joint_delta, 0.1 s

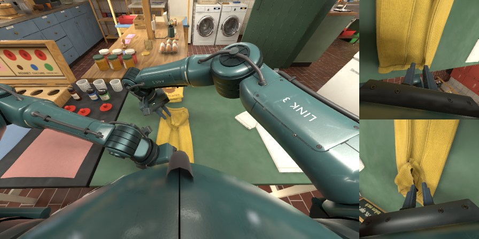R joints 96 -19 -116 56 -81 93 -130, 471 60 53, 7 -43 -90, -34 84 -42, 16. L joints 85 40 -109 142 59 -50 110, 245 16 39, 1 -51 -86, 2 -86 51, 20. Torso joints 353. Base. Head 0 50. Camera 106 0 456, 64 0 -77, 0 -100 0

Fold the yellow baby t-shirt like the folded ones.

R515550540554518458544505 L568472501502590437503502 T505 B500500500
